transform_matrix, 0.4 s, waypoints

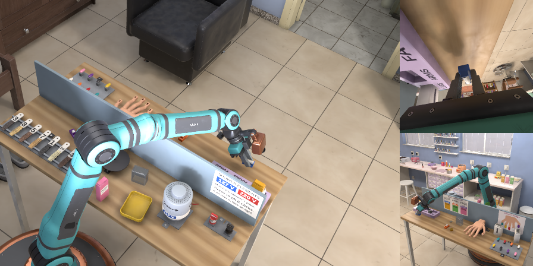R 751 -442 53, 9 -58 -81, 99 15 0, 21. Base. Camera -483 -758 1583, 61 27 -75, 53 -84 13
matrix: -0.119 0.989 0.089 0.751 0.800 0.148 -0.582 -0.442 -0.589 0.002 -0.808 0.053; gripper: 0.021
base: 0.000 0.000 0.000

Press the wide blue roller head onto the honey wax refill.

matrix: -0.039 0.999 0.031 0.671 0.805 0.050 -0.591 -0.504 -0.592 0.002 -0.806 0.151; gripper: 0.012
